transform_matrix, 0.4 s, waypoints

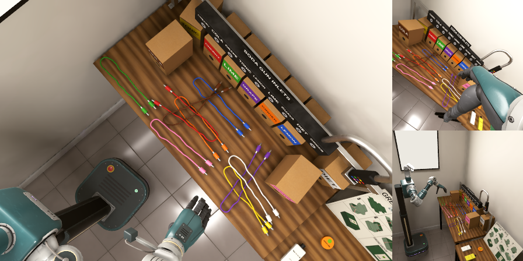R 394 -342 471, 0 0 -100, 100 0 0, 96, tips 15 -12 123, 21 106 124, 4 106 125, -13 107 122, -28 104 102. Base. Camera 543 -251 1338, 7 5 -100, 65 -76 1
matrix: 0.000 1.000 -0.003 0.394 1.000 0.000 0.000 -0.342 0.000 -0.003 -1.000 0.471; gripper: 0.096; thumb: 0.015 -0.012 0.123; index: 0.021 0.106 0.124; middle: 0.004 0.106 0.125; ring: -0.013 0.107 0.122; little: -0.028 0.104 0.102
base: 0.000 0.000 0.000

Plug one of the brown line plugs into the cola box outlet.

matrix: 0.000 1.000 0.000 0.396 1.000 0.000 0.001 -0.342 0.001 0.000 -1.000 0.385
